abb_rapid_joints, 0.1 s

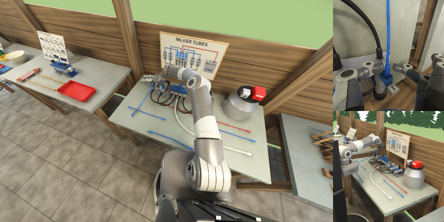R joints 2 76 38 51 -18 48 -76, 822 328 85, 18 56 -81, 27 76 59, 19, tips 0 -23 157, 30 114 165, 0 20 160, -30 116 164. Torso joints 826. Base. Head 2 56. Camera 11 159 863, 56 2 -83, 3 -100 0
MoveAbsJ [1.9,75.6,37.7,51.5,-17.5,47.9,-75.9], vmax, fine, tool0;
g_MoveTo 19.3;
Set_thumb [0.0,-22.7,157.5];
Set_index [30.3,114.2,165.0];
Set_middle [0.0,19.9,160.0];
Set_ring [-30.3,116.4,164.0];
Set_torso [826.1];
Set_base [0.0,0.0,0.0];
Set_head [2.0,56.0];

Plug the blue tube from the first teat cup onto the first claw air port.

MoveAbsJ [3.1,73.8,37.9,54.4,-17.1,46.9,-75.4], vmax, fine, tool0;
Set_thumb [0.0,-23.0,157.7];
Set_index [30.3,123.5,157.7];
Set_middle [0.0,20.1,159.9];
Set_ring [-30.3,124.4,157.0];
Set_base [-0.1,0.0,0.0];
Set_head [2.0,55.9];
